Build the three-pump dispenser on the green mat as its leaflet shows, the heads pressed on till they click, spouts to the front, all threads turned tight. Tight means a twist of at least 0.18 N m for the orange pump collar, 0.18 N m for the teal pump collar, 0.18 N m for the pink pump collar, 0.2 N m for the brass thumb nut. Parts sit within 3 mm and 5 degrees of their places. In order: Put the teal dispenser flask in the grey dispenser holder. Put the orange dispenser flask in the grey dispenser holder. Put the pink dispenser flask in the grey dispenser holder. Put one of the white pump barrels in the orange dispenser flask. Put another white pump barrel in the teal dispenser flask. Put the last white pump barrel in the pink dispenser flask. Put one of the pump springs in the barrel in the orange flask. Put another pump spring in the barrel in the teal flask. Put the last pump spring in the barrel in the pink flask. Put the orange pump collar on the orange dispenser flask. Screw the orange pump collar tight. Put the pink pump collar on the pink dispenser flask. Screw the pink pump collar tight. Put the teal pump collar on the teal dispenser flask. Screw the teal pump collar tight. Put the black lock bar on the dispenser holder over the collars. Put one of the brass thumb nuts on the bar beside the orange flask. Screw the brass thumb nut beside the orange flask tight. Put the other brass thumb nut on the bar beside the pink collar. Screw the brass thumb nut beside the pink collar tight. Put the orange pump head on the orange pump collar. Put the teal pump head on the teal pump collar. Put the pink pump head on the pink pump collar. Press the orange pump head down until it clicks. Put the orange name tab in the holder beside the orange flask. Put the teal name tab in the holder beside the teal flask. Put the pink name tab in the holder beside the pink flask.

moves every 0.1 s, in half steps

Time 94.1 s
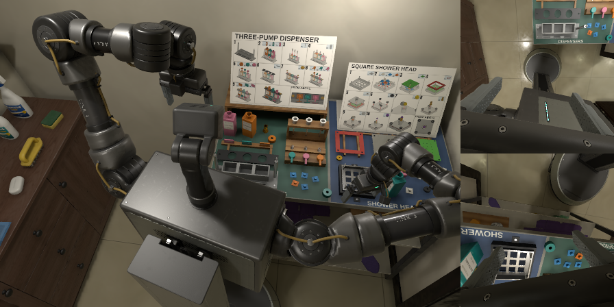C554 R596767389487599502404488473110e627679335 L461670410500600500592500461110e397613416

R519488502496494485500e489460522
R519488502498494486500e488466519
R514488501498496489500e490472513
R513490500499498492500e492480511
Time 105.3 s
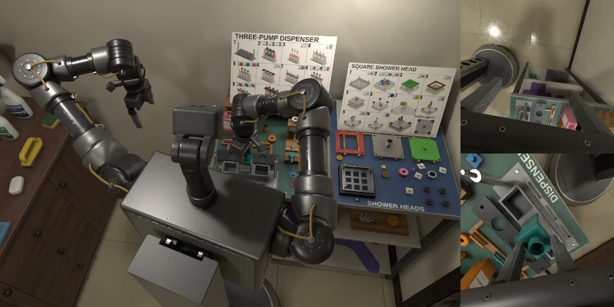C554 R498773440500600500443500418042e545672414 L408728460500600500524500597110e354654432

hold
hold
R502480501500504500500
R506462502500508500508
R516448505500512500500e514460485
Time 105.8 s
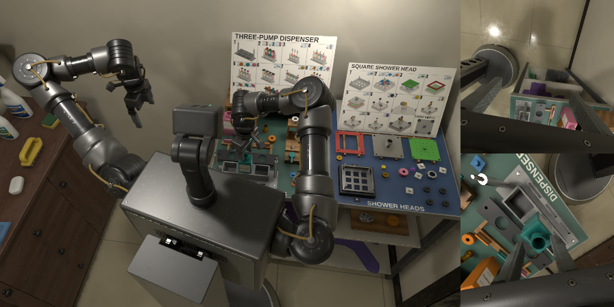C554 R499769440500600500441500419042e546669413 L408728460500600500524500597110e354654432

R528446509500516500500
R548460519500518500500
R566482525500520500500
R580506530500522500500
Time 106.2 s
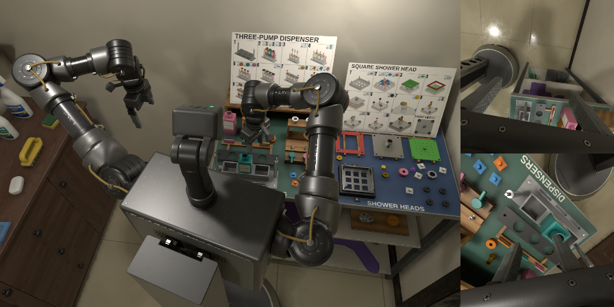C554 R510761444500600501429500429050e553664410 L408728460500600500524500597110e354654432

R586522535500524500500
R580534533500522500500
R570536527500520500500
R553530520500516500500e523520500
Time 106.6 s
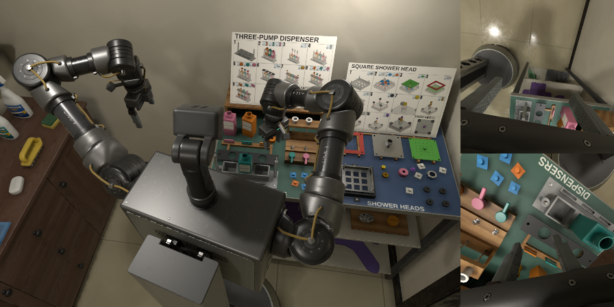C554 R527768451499600500419500442050e563670409 L408728460500600500524500597110e354654432

R535520514500510500500
R515510506
hold
hold
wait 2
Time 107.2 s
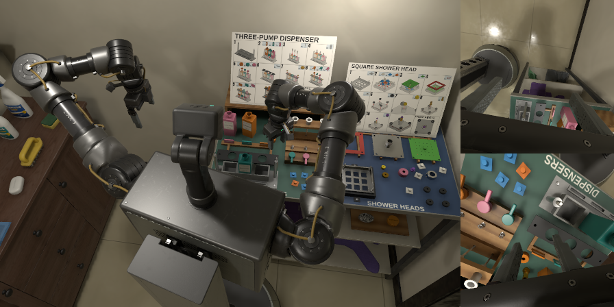C554 R530770452499600500417500444050e565671409 L408728460500600500524500597110e354654432

B500500501
B501500509
B502500523
R497500500 B503500540
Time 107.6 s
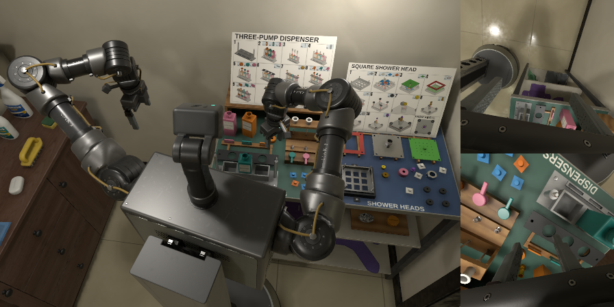C554 R525770455499600500420499440050e563671412 L403728458500600500520500598110e351654429

L496502499 B505500554
L494502498 B506500563
L496500499 B506500568
R498500499 L498498499 B506500569
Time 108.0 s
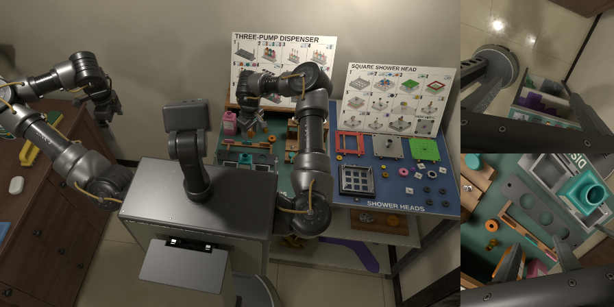C554 R500770466499600500433500426050e547671430 L380728445500600500501500600110e336654409

B506500567
B505500558
B504500545
B503500531
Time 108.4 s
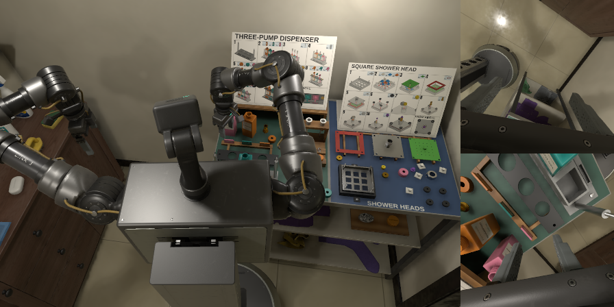C554 R480770471500600500445500417050e529671445 L364728432500600500486500599110e325654386

R504500501 L506500502 B501500515
R507500500 L508498503
R507500500
hold
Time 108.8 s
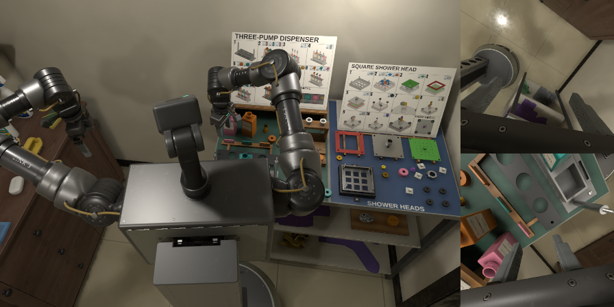C554 R478770472499600500447500415050e527671446 L363728430500600500483500599110e324654383

hold
hold
hold
R500500500500502500500
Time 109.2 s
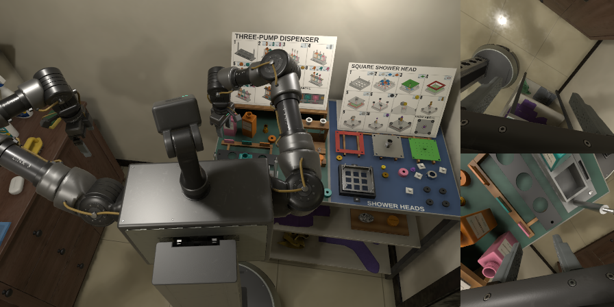C554 R477770472499600500447500415050e527671446 L362728430500600500483500599110e324654383

hold
hold
R515490514500506500500
R531478528500512500500
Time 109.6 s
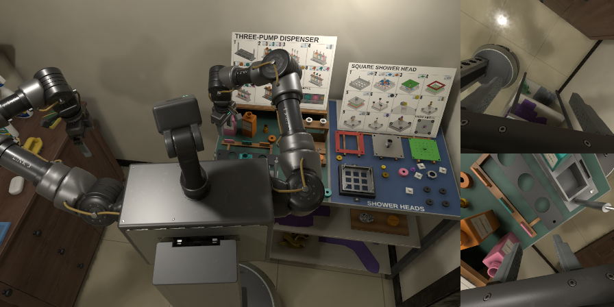C554 R480769474500600500443500418050e528671446 L362728430500600500483500599110e324654383

R550466547500518500500
R563462560500524500500
R574466568500528500500
R574476568500526500500
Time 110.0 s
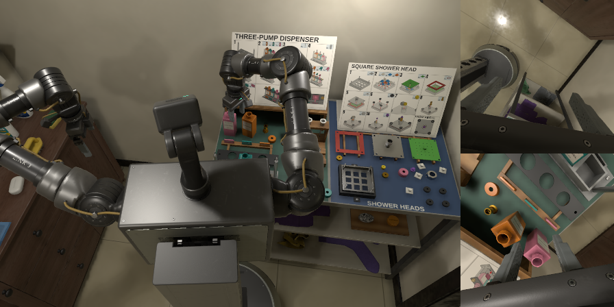C554 R491762485499600500432499427050e534669446 L363728430500600500483500599110e324654383

R566496562500524500500
R550516547500520500500
R533532530501516498500
R515536514501512498500e498524506
